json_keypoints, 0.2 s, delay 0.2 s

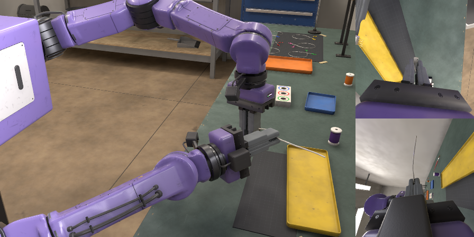R 699 90 1003, 71 69 13, 24 -6 -97, 4. L 646 190 946, 8 -2 -100, -90 43 -8, 10. Camera 731 -574 1381, -29 84 -47, 95 32 0
{"right": {"points": [613.7, 6.9, 987.3, 695.9, 90.7, 1014.9, 701.5, 89.4, 991.9]}, "left": {"points": [636.5, 192.7, 1065.5, 632.4, 196.7, 944.6, 659.5, 183.6, 947.1]}}

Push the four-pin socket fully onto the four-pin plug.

{"right": {"points": [613.7, 6.9, 987.4, 696.4, 90.6, 1013.1, 701.1, 89.4, 993.7]}, "left": {"points": [619.8, 177.3, 1098.7, 630.6, 169.3, 979.0, 650.0, 174.9, 982.2]}}
